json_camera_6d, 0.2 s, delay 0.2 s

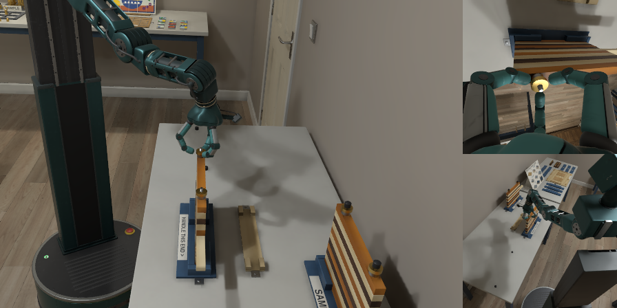R -90 3 1267, -16 95 28, -36 21 -91, 33, tips 0 -25 136, 21 12 136, -22 12 137. Base. Camera 864, 6 -86 -50
{"arm": {"position": [-0.090, 0.003, 1.267], "rotation": [0.917, 0.245, -0.313, -0.365, 0.205, -0.908], "gripper": 0.033, "thumb": [0.000, -0.025, 0.136], "index": [0.021, 0.012, 0.136], "middle": [-0.022, 0.012, 0.137]}, "base": [0.000, 0.000, 0.000]}

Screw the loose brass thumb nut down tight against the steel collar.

{"arm": {"position": [-0.087, 0.002, 1.266], "rotation": [0.866, -0.204, 0.457, 0.495, 0.225, -0.839], "gripper": 0.034, "thumb": [0.000, -0.025, 0.137], "index": [0.022, 0.012, 0.136], "middle": [-0.022, 0.013, 0.136]}, "base": [0.000, 0.000, 0.000]}
